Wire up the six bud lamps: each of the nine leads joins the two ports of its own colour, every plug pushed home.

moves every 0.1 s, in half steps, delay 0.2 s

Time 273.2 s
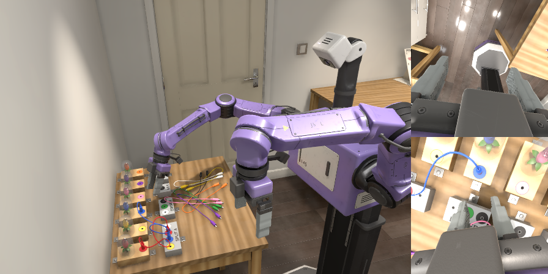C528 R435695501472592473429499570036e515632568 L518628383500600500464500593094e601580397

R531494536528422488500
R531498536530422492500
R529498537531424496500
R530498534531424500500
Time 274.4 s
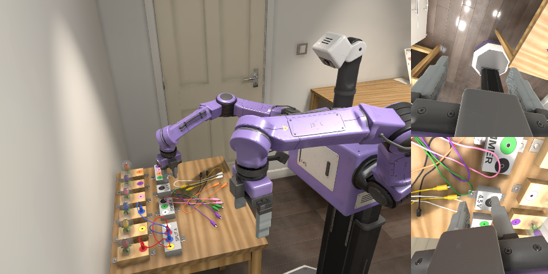C528 R452693520488598515422500438036e517632573 L518628383500600500464500593094e601580397

R532508529520428530500
R534510528516428532500
R534514528512426534500
R536518527509426536500
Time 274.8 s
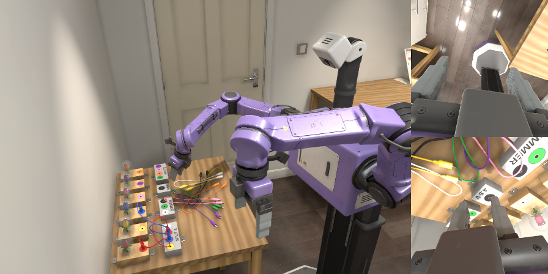C528 R457695525464592517456500410036e526636586 L518628383500600500464500593094e601580397

R535520525504428536500
R535524525501428538500
R534530523496428538500
R532538520493432535500
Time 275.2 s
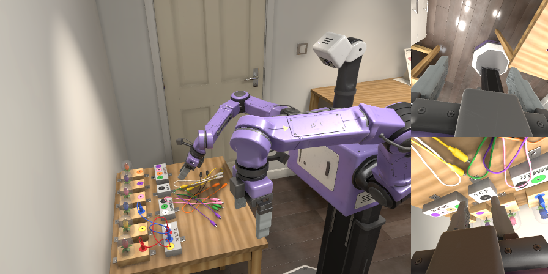C528 R462697529444583503493500400036e537640598 L518628383500600500464500593094e601580397

R529546517493438530500
R520552513492450524500
R513552509493464517500
R507538505496480509500
